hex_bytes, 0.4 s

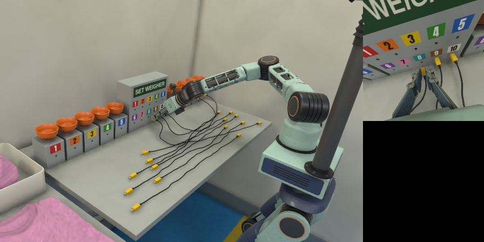R -54 632 1368, -58 71 41, 58 1 82, 13. Camera 1518, 5 42 90, 99 -11 0

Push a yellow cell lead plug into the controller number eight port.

8938028AB7F281C81CFFF
